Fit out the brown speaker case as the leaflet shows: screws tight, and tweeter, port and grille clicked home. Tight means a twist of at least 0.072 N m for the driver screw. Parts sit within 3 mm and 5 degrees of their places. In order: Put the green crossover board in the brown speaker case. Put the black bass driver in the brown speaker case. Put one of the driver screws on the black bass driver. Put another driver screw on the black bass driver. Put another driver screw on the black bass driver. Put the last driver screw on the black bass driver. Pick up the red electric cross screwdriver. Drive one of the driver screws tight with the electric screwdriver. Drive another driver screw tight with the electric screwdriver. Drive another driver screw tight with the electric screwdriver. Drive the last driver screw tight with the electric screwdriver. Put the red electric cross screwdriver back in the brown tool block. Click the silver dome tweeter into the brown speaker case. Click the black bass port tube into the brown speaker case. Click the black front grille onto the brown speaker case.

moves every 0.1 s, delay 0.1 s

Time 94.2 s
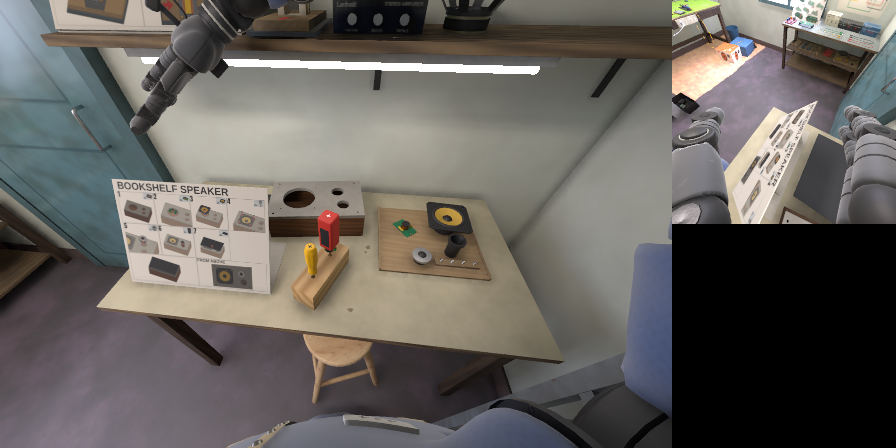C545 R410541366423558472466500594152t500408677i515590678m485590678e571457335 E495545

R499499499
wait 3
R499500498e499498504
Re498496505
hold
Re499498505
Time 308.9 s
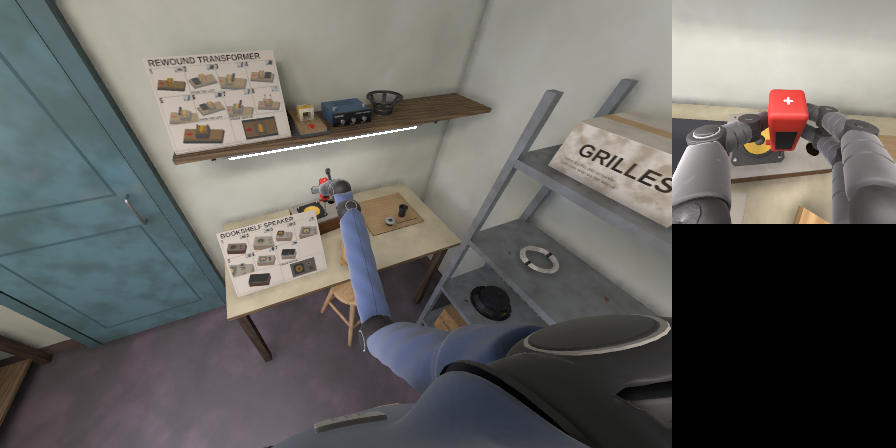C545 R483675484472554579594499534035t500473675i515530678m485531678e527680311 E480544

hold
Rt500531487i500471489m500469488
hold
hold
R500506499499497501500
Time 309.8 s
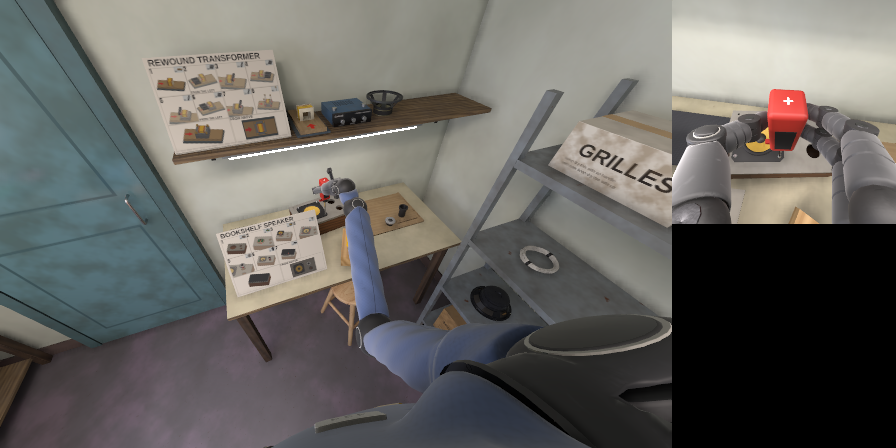C545 R484675484466554577591500541035t500472675i515530678m485530678e525679312 E480544

R498480499e499495509
R496480505e498492514
R491489514e499489520
R484493528500502500500
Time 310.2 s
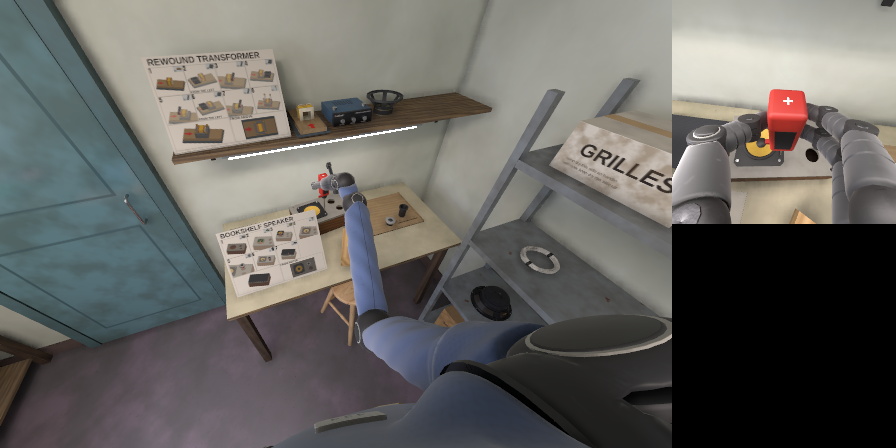C545 R482670486466554577591500540035t500472675i515530678m485530678e524678314 E480544

R479495537500504500500
R477496539501505500500
R478498535501505500500
R484502523
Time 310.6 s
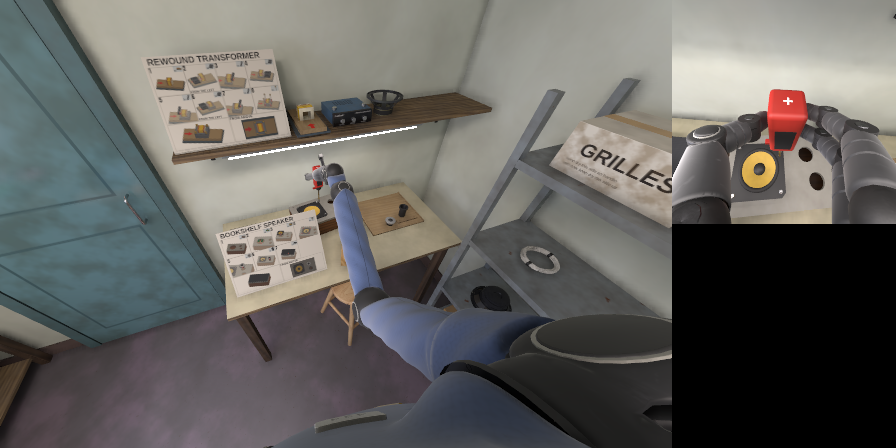C545 R474669502470554579593500536035t500472675i515530678m485530678e523669327 E480544

R491505512
R496503503
Re504497505
hold
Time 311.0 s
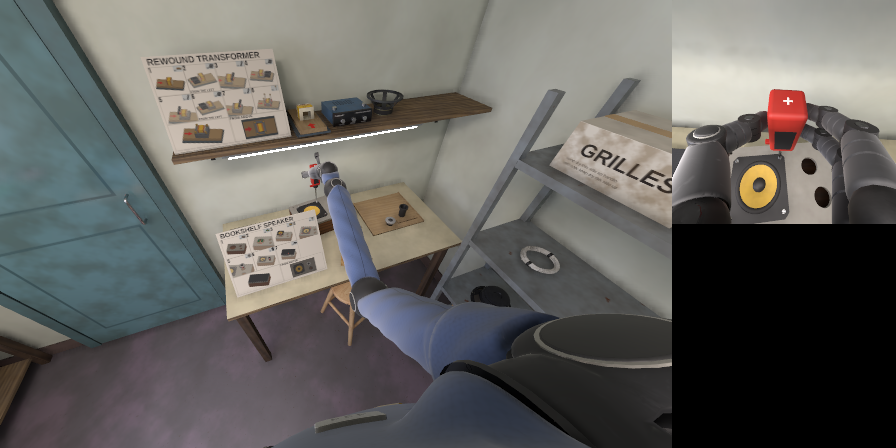C545 R470671508471554579594500534035t500472675i515530678m485530678e521665333 E480544

R500498499
hold
hold
hold
hold
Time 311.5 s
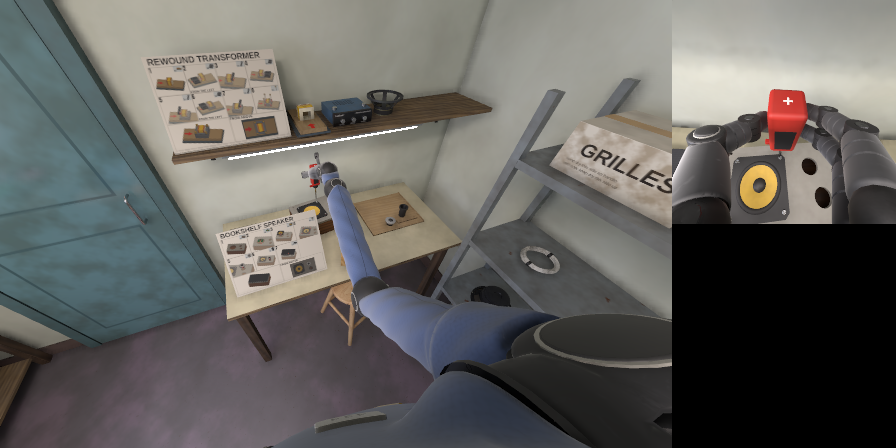C545 R470671508471554579594500534035t500472675i515530678m485530678e522665333 E480544

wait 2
R501499499
R502501499
R501503499
R500504498
R499505498
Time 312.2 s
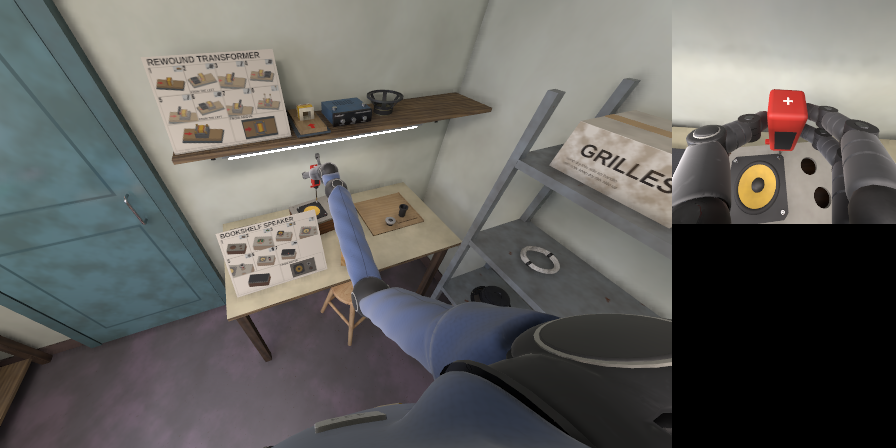C545 R471673508471554579594500534035t500472675i515530678m485530678e522665333 E480544

R499505498
R499506498
R500508498
R500509499
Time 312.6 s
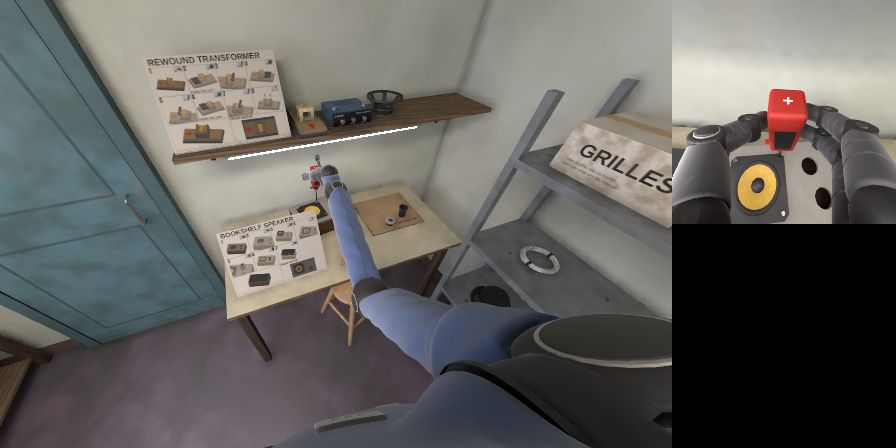C545 R471674509471553580594500534035t500472675i515530678m485530678e522665333 E480544

hold
hold
hold
R499509498t500533486i500472490m500472490
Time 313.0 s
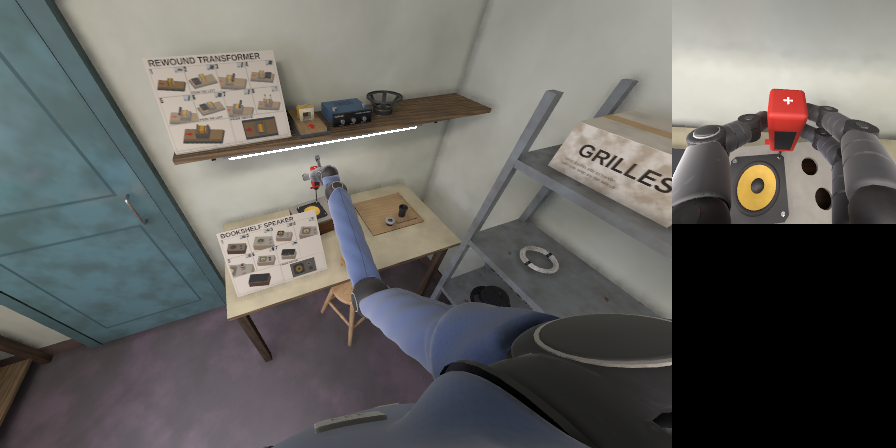C545 R471674509471553580594500534035t500472675i515530678m485530678e522665334 E480544

hold
hold
hold
R500509499
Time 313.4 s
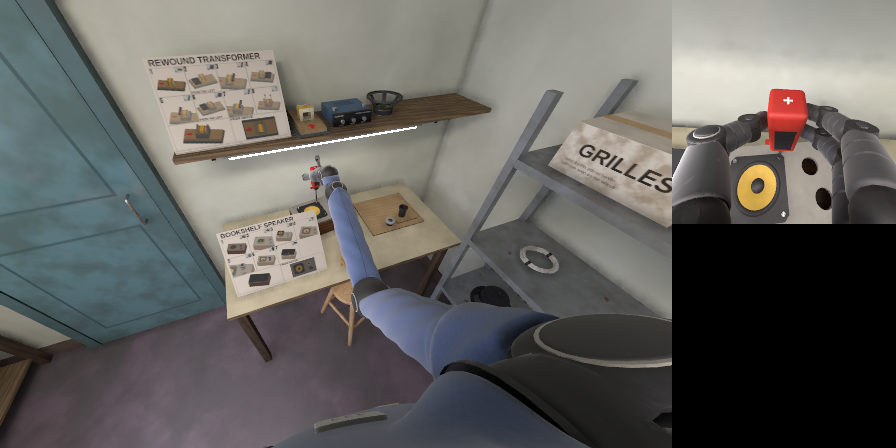C545 R471674509471553580594500534035t500472675i515530678m485530678e522665334 E480544

hold
R499509498
R499509498
hold
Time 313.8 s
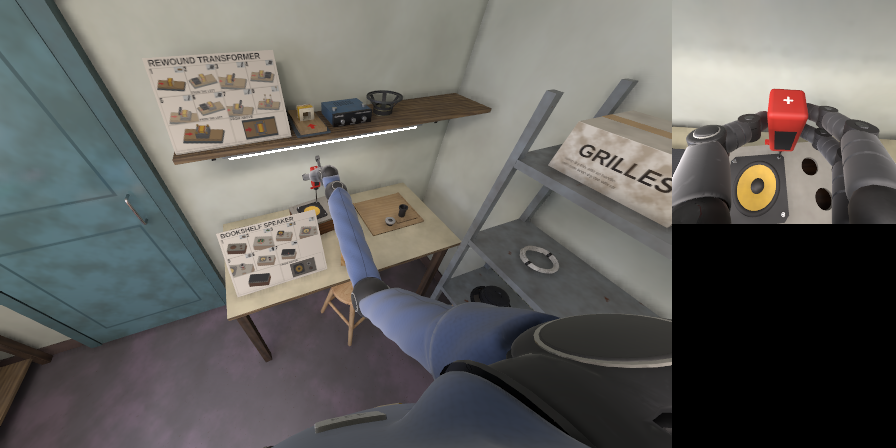C545 R471674509471553580594500534035t500472675i515530678m485530678e522665334 E480544

hold
R500509498
hold
R499509498
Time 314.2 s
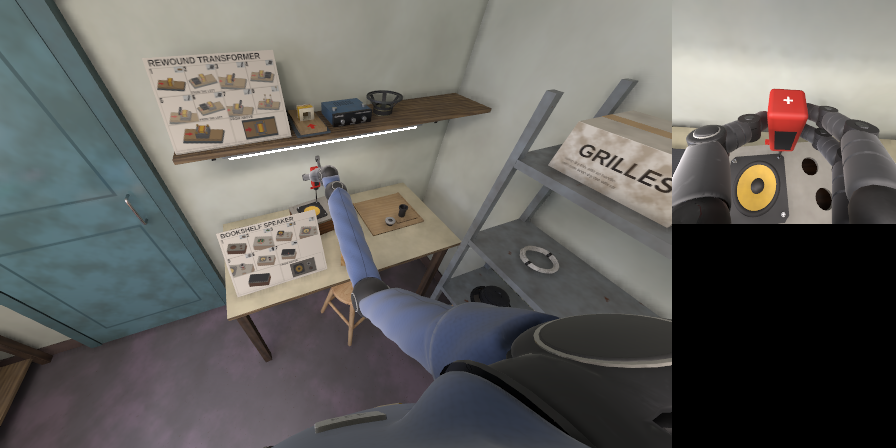C545 R471675509471553580594500534035t500472675i515530678m485530678e522665334 E480544

hold
hold
R500509498
hold
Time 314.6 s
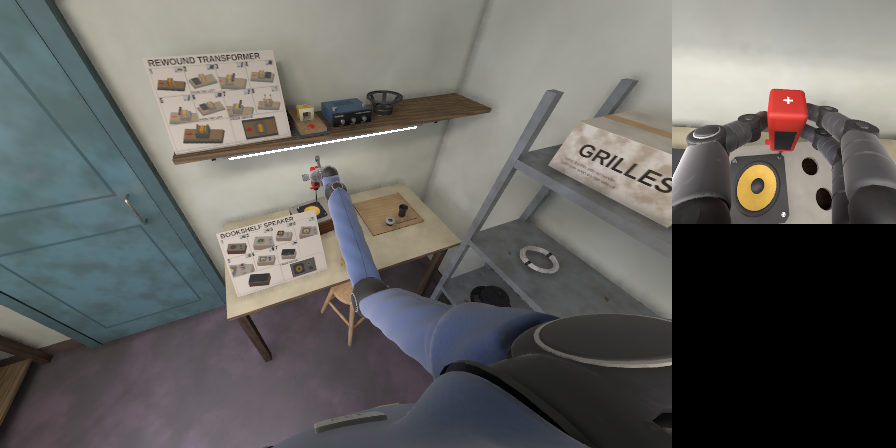C545 R471675509471553580594500534035t500472675i515530678m485530678e522665334 E480544

hold
R499509499
hold
hold
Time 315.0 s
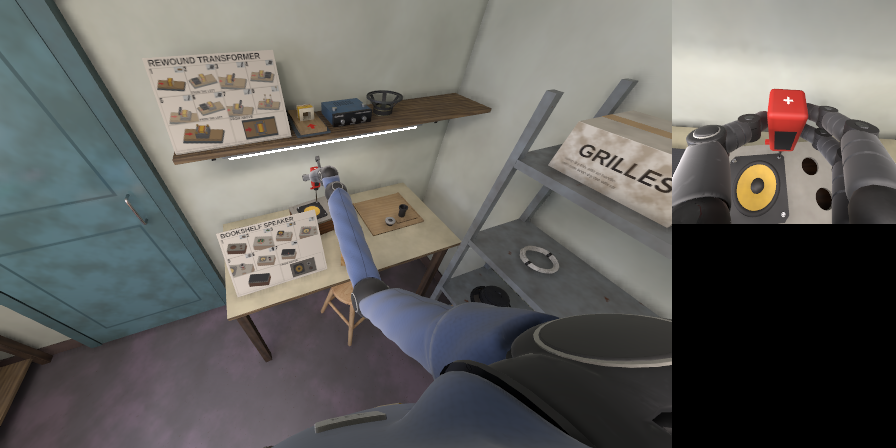C545 R471675509471553580594500534035t500472675i515530678m485530678e522665334 E480544

hold
hold
hold
hold
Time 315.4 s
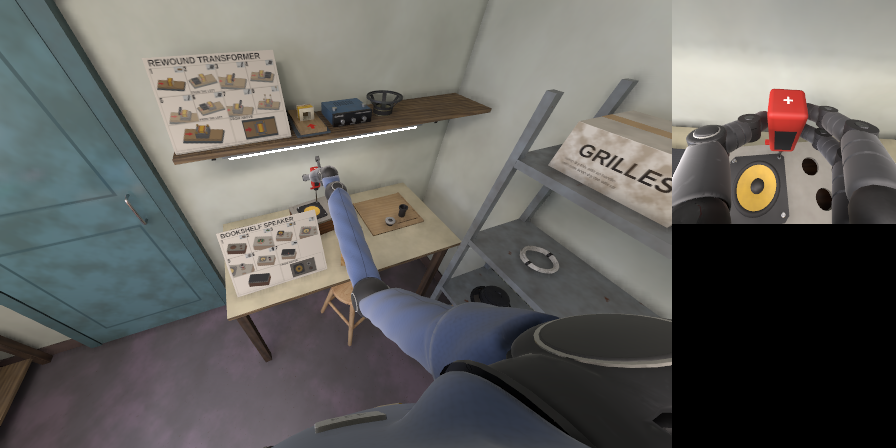C545 R471675509471553580594500534035t500472675i515530678m485530678e522665334 E480544

hold
R500507498499501499500
hold
hold
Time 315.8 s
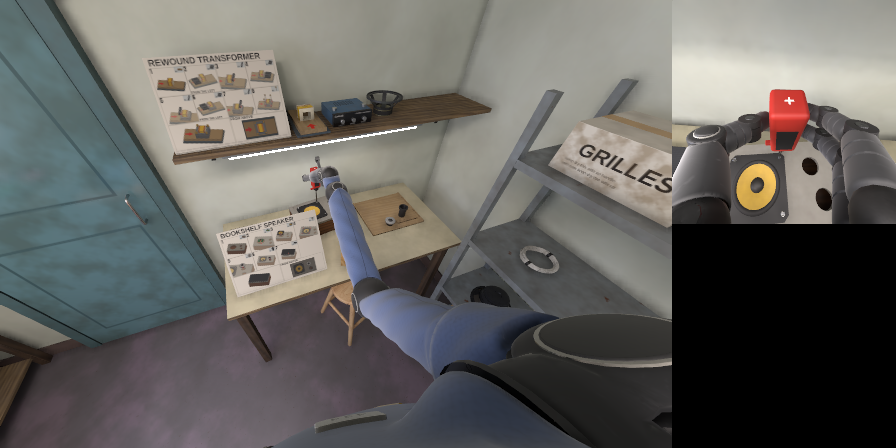C545 R471675509471553579594499535035t500473674i515530679m485531679e522666334 E480544

hold
hold
Rt500531487i500471489m500470489
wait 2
R501507498499497500500
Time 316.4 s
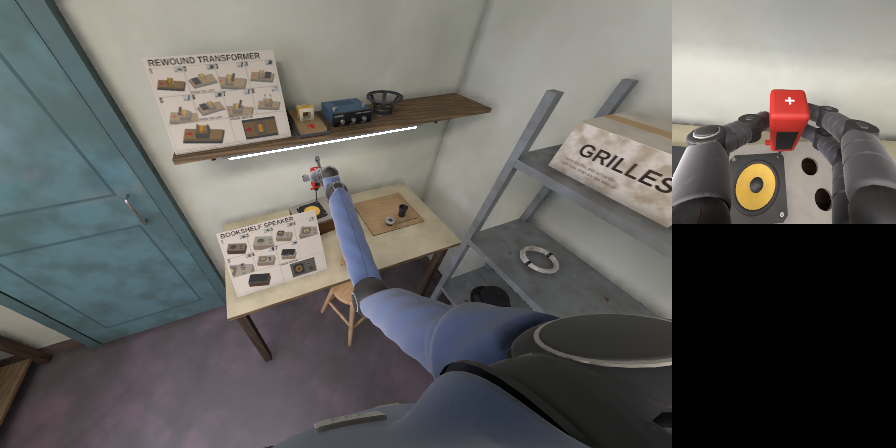C545 R471675509470553579594499535035t500473674i515531679m485531679e522665334 E480544

R501507499500493500500
R501502499
R500497498499499500500
R499491498
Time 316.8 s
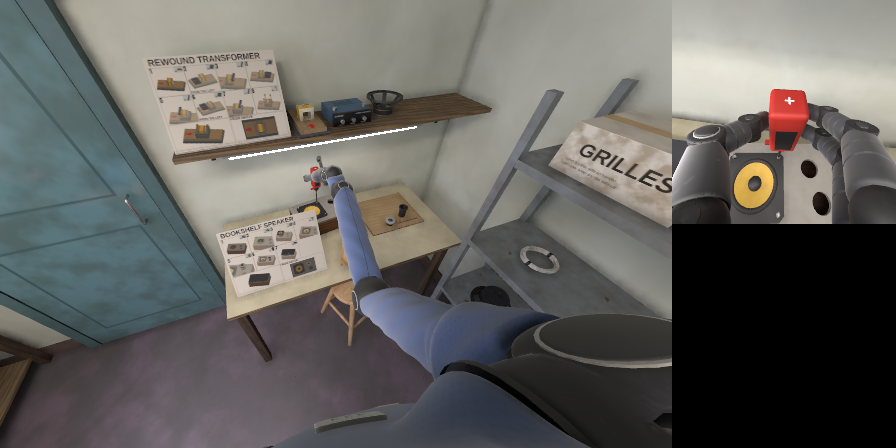C545 R471675509465553577591500542035t500473675i515531678m485530678e522665334 E480544

R499485498
R496482496
R490486493
R480491489500501499500
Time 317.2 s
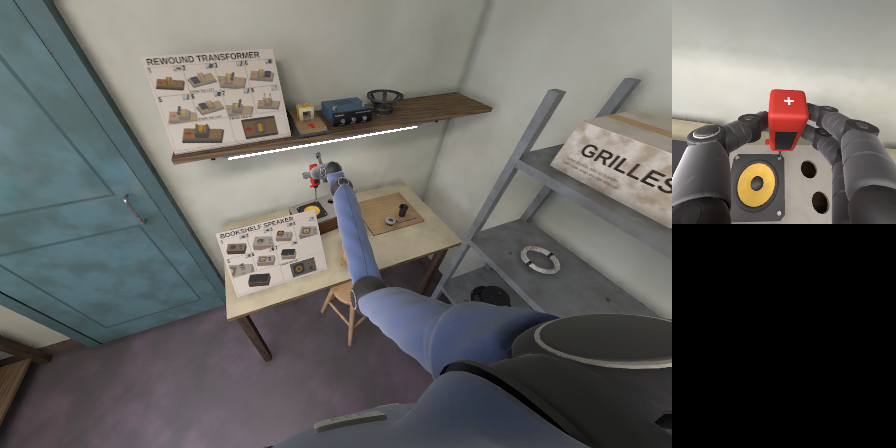C545 R470671507465554577591500542035t500473675i515530678m485530678e521664333 E480544

R472495486500503499500e495501497
R464496481501504499500e494502494
R460496477501505499500e491503493
R462497477501505499500e490502494
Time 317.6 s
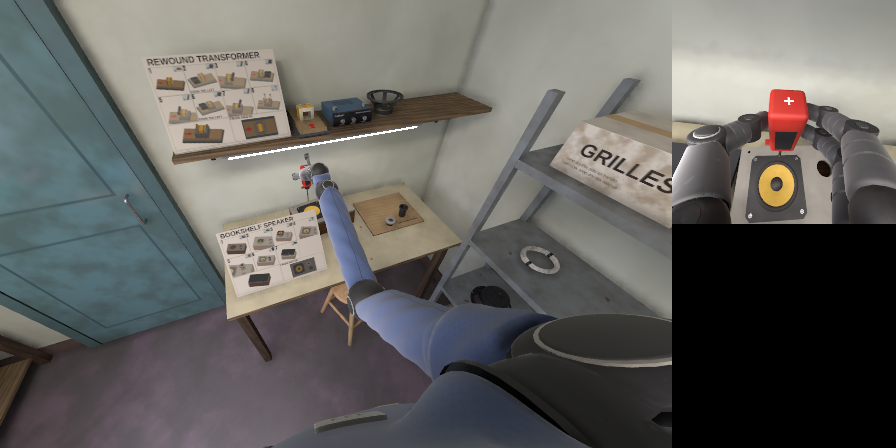C545 R457669502469554578593498538035t500473675i515530678m485530678e519666331 E480544

R468500481e492501496
R480503488500502500500
R490506493500502500500
R496503496
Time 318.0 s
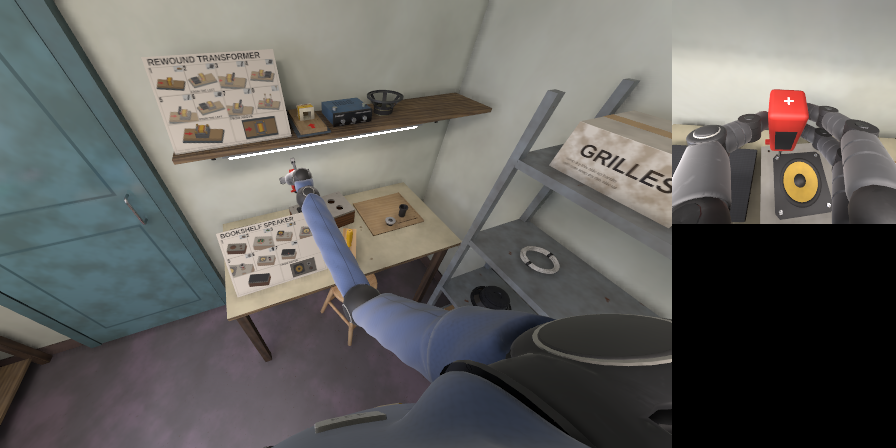C545 R446671495473554580594497533035t500473675i515530678m485530678e516667328 E480544

hold
R499497498
hold
hold
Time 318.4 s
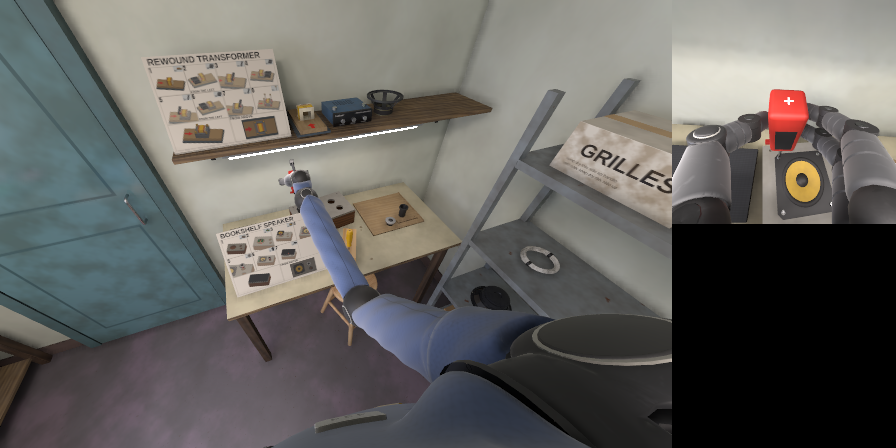C545 R445672495474554580594497533035t500473675i515530678m485530678e516667327 E480544

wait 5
R499499498
R499501498
R499504499
R500504499
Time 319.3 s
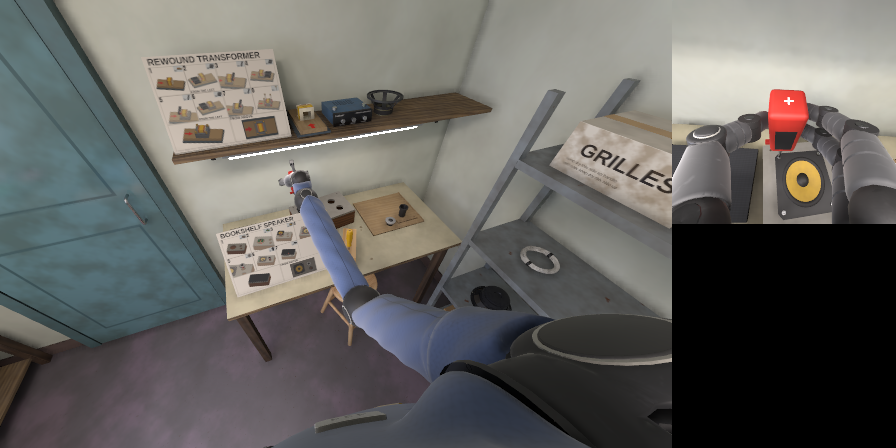C545 R445672495474554580594497533035t500473675i515530678m485530678e516667327 E480544

R500504498
R500505498
R499507498
R499508499
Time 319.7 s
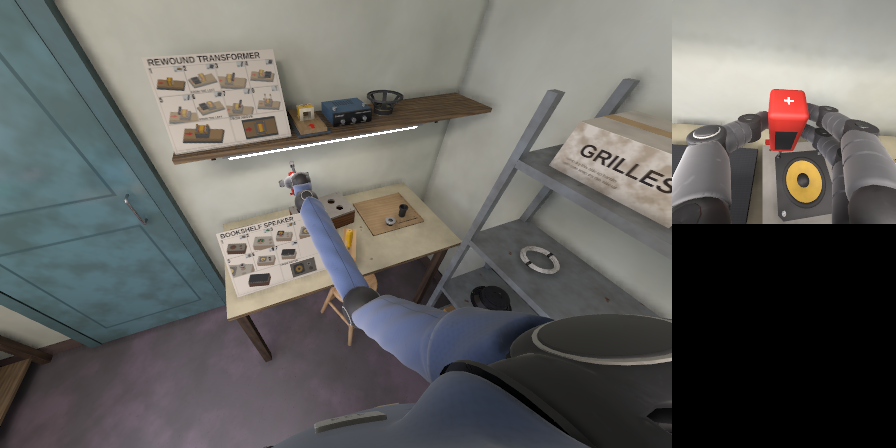C545 R445674495474553581594497533035t500473675i515530678m485530678e515668327 E480544

hold
R500508499
hold
hold
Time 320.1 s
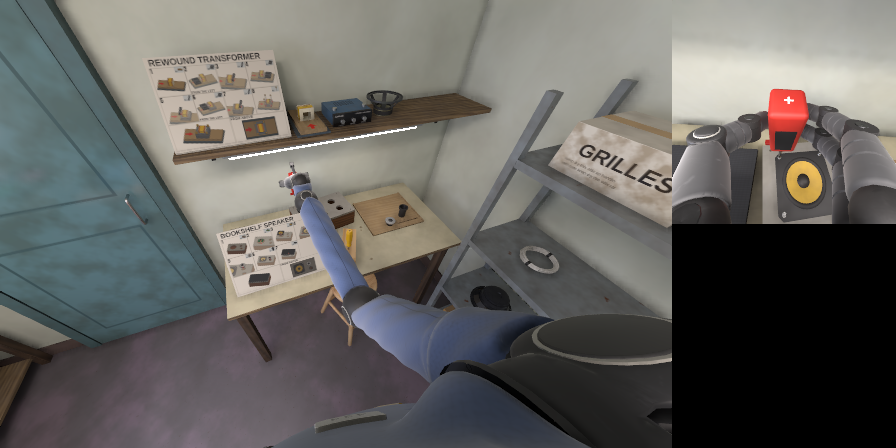C545 R445674496474553581594497533035t500473675i515530678m485530678e515668328 E480544

hold
R500508498
hold
R500508499
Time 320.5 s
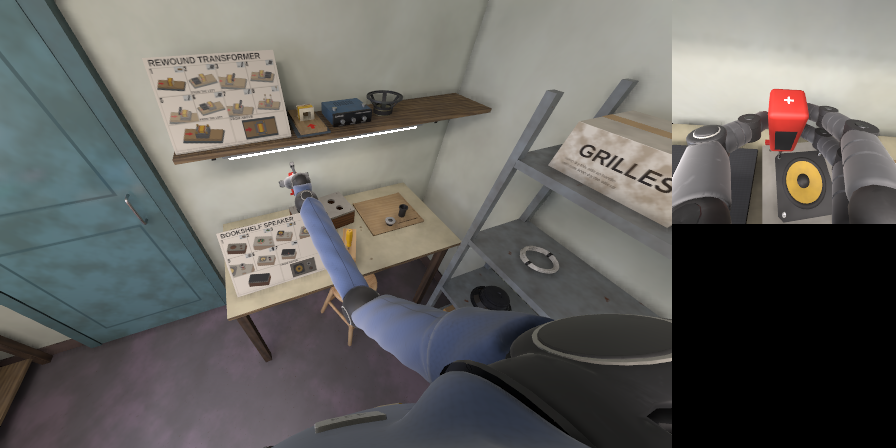C545 R445674496474553581594497533035t500473675i515530678m485530678e515668328 E480544

R500508499
hold
R500508498
hold
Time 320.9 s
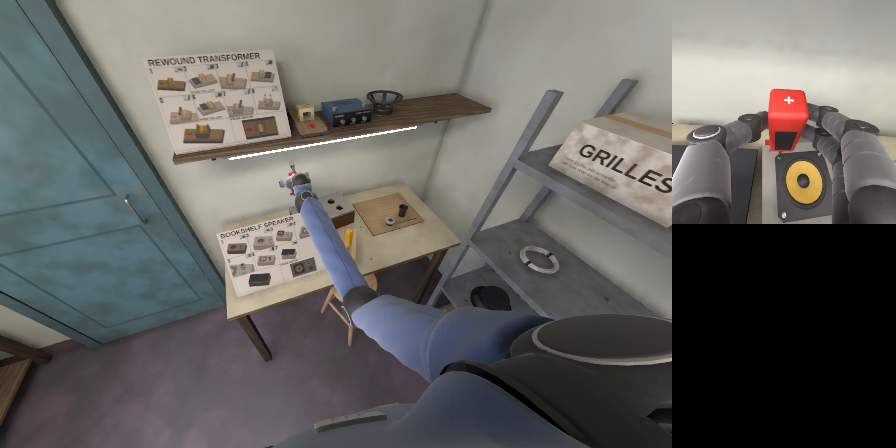C545 R445674496474553581594497533035t500473675i515530678m485530678e515668328 E480544

R500508498
hold
R499508498
hold
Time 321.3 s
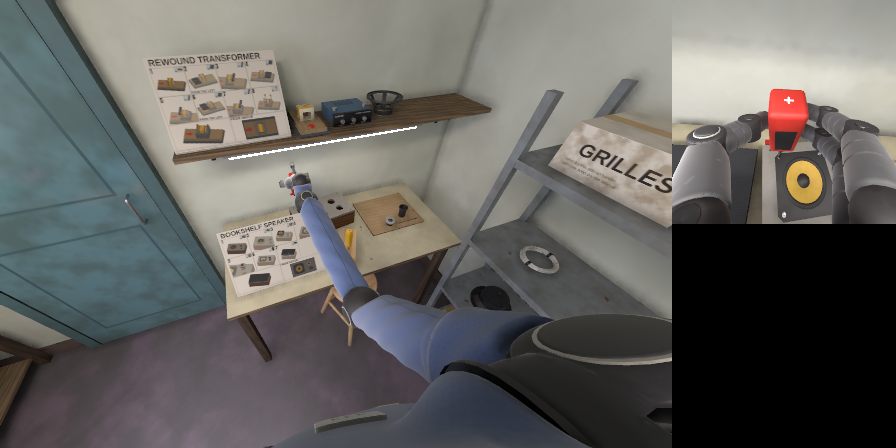C545 R445675496474553581594497533035t500473675i515530678m485530678e515668328 E480544

R500508499
hold
R500508498
hold
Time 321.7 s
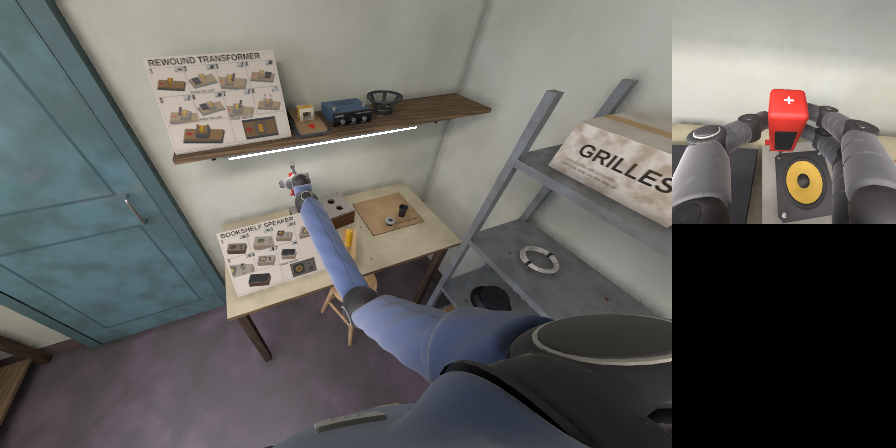C545 R445675496474553581594497533035t500473675i515530678m485530678e515668328 E480544

R500508498
hold
R500508499
hold
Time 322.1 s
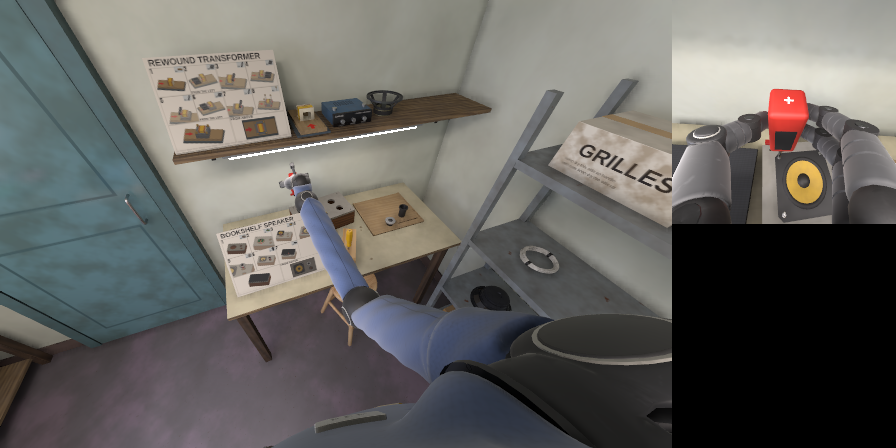C545 R445675496474553581594497533035t500473675i515530678m485530678e515668328 E480544

R500508498
hold
hold
hold
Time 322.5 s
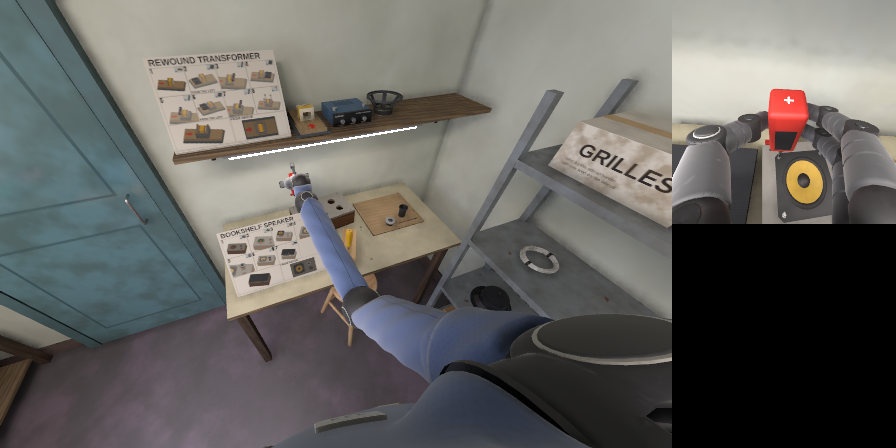C545 R445675496474553581594497533035t500473675i515530678m485530678e515668328 E480544

hold
hold
hold
hold
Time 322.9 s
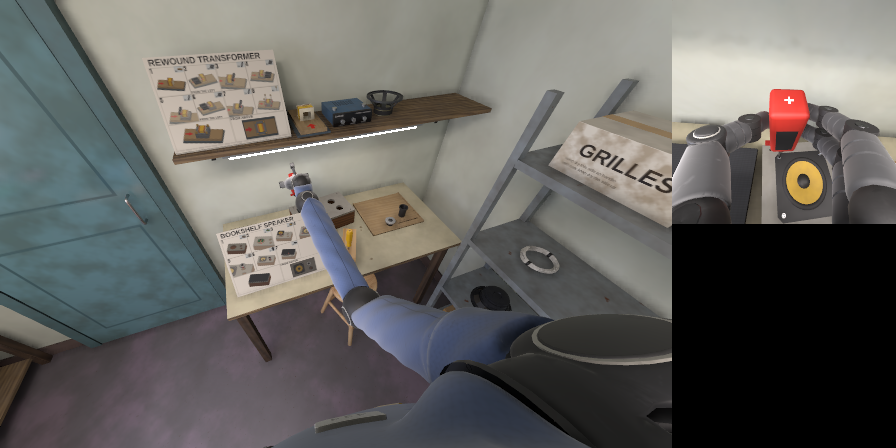C545 R445675496473553580594497534035t500473674i515530678m485531679e515668327 E480544

hold
hold
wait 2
R500507499499497500500
R501506499499493500500
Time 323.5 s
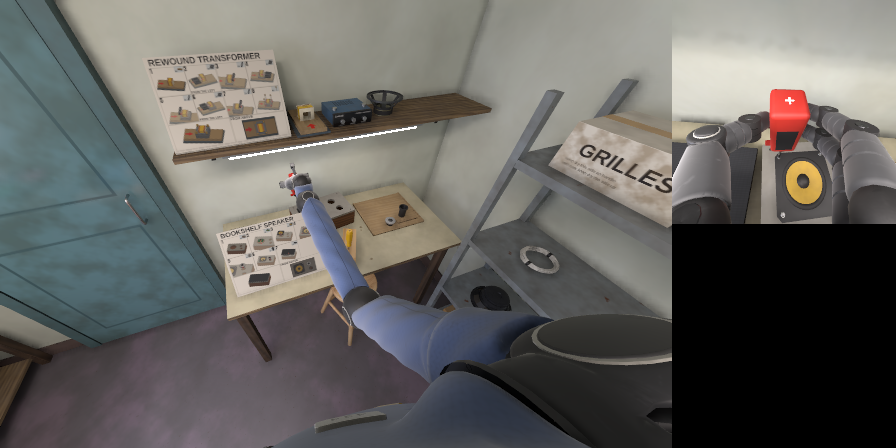C545 R445675496472553580594497534035t500473674i515531679m485531679e515668327 E480544

R501501498
R500496498500499500500
R500489498500500500500e502497505
R500481497
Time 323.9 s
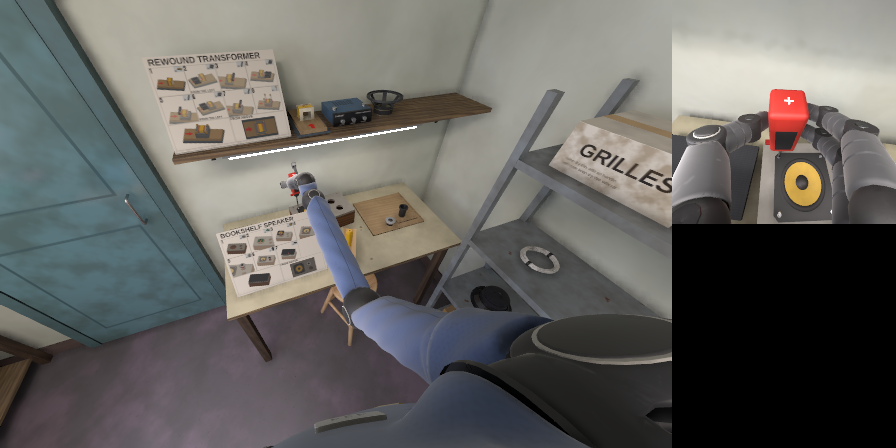C545 R445675495467553578591497541035t500473675i515530678m485530678e515668327 E480544

R501477495500501500500
R502481491
R504490484500502500500
R507498476501503500500
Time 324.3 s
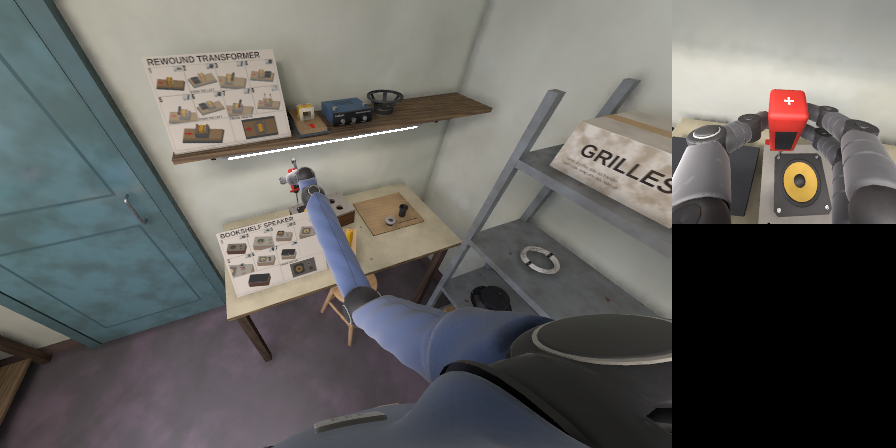C545 R446668494468554578592497540035t500473675i515530678m485530678e516668326 E480544

R513501467501503500500
R519500461500503500500e520520475
R520501462500503500500
R519502467501503500500
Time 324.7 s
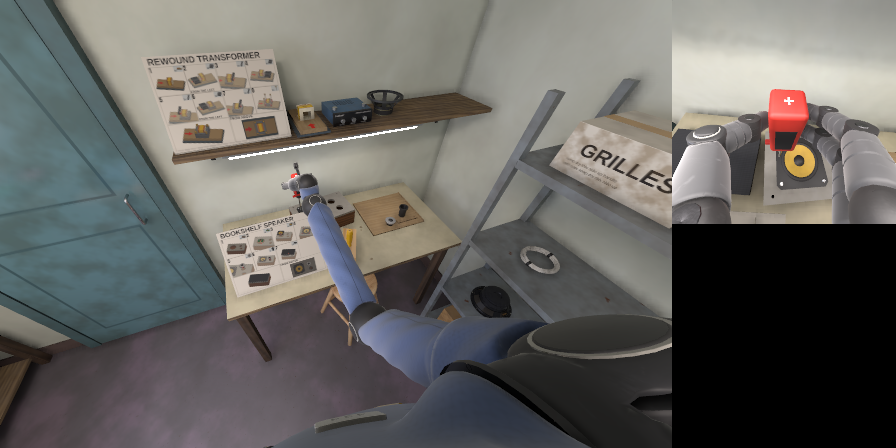C545 R452668480471554579593497536035t500473675i515530678m485530678e522676316 E480544

R512505476
R506507487
R502505495
hold
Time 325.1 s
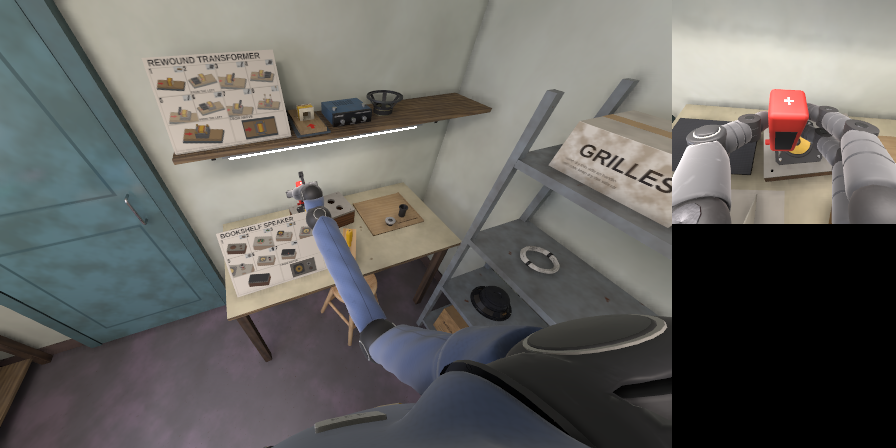C545 R458671471473553580594497533035t500473675i515530678m485530678e527682308 E480544

hold
hold
hold
hold
hold
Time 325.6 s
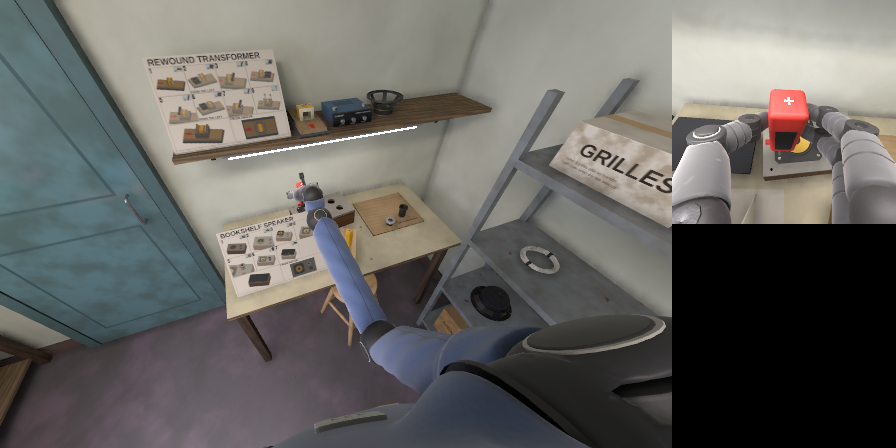C545 R458671470473553580594497533035t500473675i515530678m485530678e528682308 E480544

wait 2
R500499498
R500500497
R500502497
R500504498
R499505499
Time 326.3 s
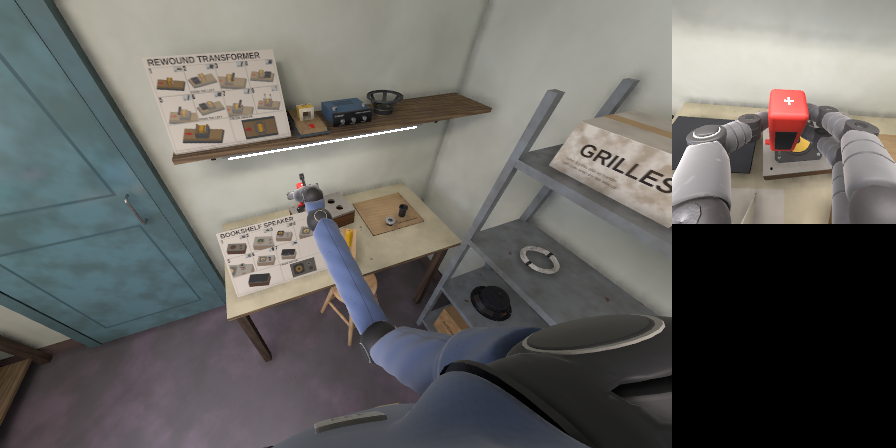C545 R458672470473553580594497533035t500473675i515530678m485530678e528682307 E480544

R499505499
R499506498
R500508498
R500509499
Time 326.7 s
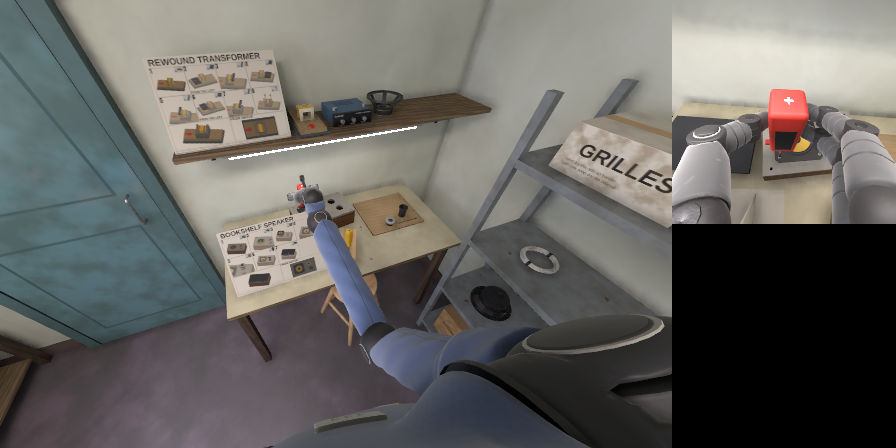C545 R458674471473552581594497533035t500473675i515530678m485530678e528682307 E480544

hold
hold
R499509499
hold
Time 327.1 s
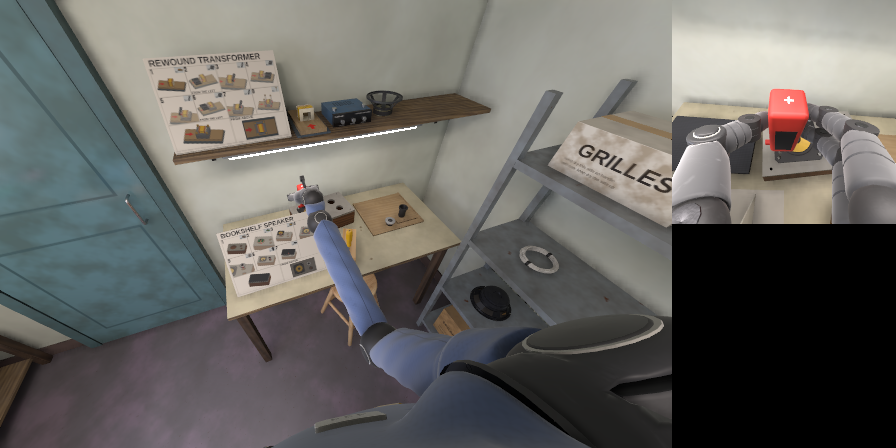C545 R458674471473552581594497533035t500473675i515530678m485530678e528683307 E480544

hold
R500509499
hold
hold
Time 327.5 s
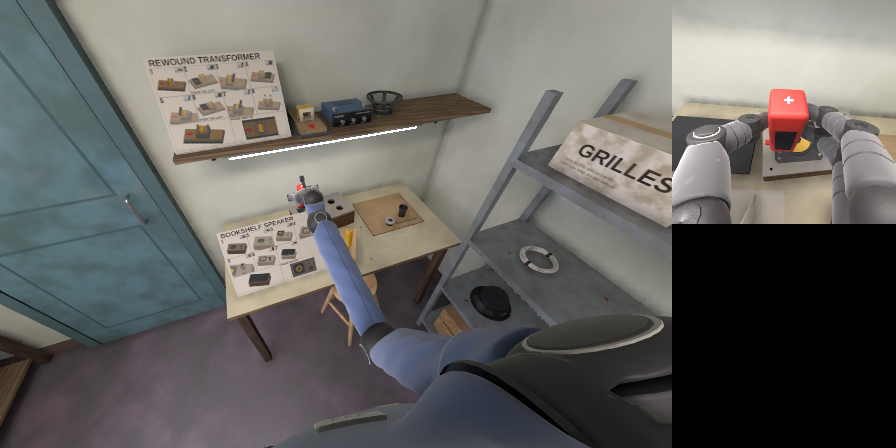C545 R458674471473552581594497533035t500473675i515530678m485530678e528682307 E480544

hold
R499509498
hold
hold
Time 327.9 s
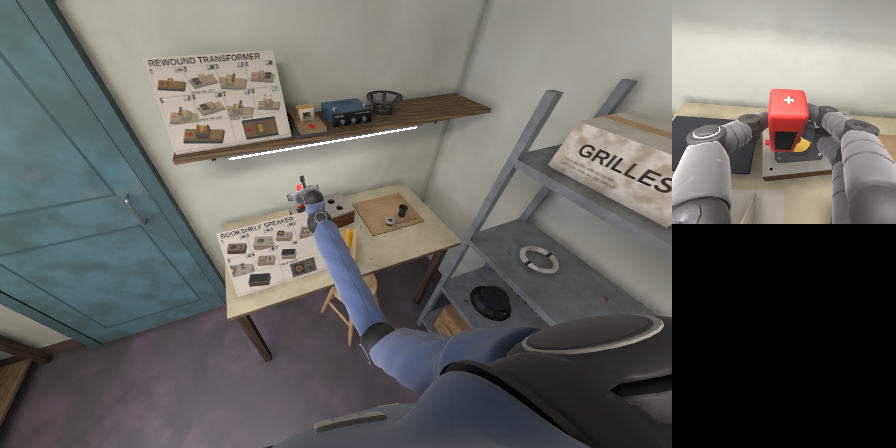C545 R458674471473552581594497533035t500473675i515530678m485530678e528683307 E480544

R500509499e503500501
hold
R500509499
hold
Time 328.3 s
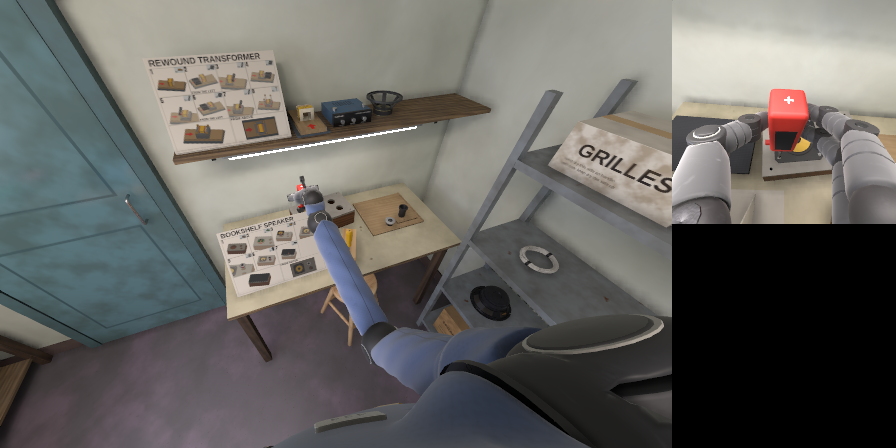C545 R458675471473552581594497533035t500473675i515530678m485530678e529682308 E480544

hold
hold
R500509498
hold
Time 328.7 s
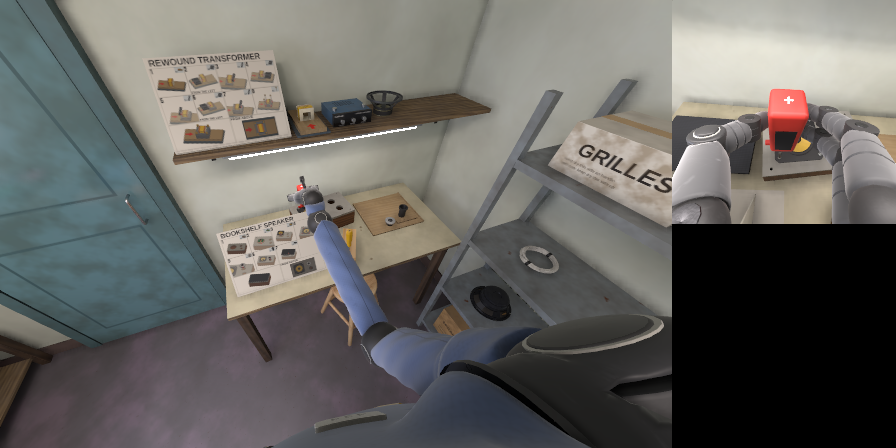C545 R458675471473552581594497533035t500473675i515530678m485530678e529683307 E480544

R500509499
hold
hold
hold
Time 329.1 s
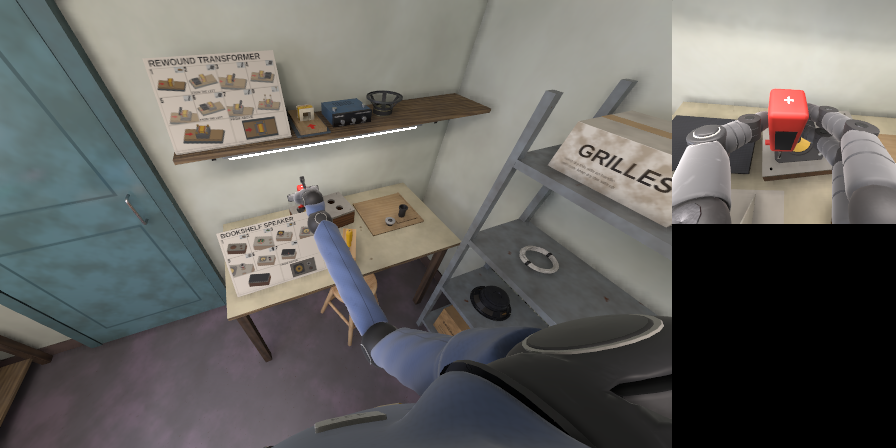C545 R458675471473552581594497533035t500473675i515530678m485530678e529683307 E480544

hold
hold
hold
hold
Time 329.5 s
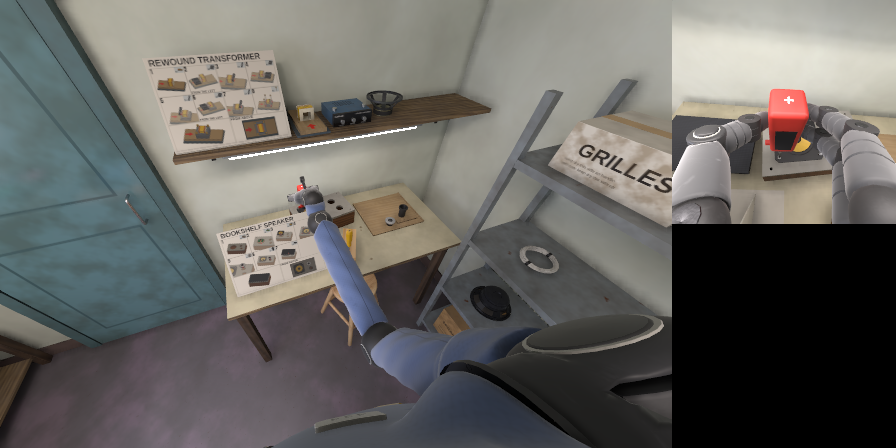C545 R458675471473552581594497533035t500473675i515530678m485530678e529683307 E480544

hold
hold
hold
R500508498
